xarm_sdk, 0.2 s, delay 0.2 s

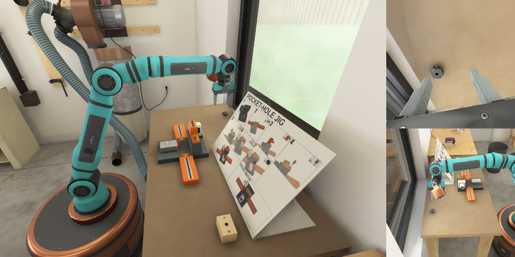R 833 263 110, -3 21 -98, -99 -14 0, 64. Camera 684 -712 512, -2 86 -50, 100 0 -4
arm.set_servo_cartesian([833.2, 262.5, 110.1, 179.9, 12.0, -81.8])
arm.set_gripper_position(492)

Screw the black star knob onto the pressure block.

arm.set_servo_cartesian([871.6, 308.0, 53.7, 179.7, 10.1, -71.6])
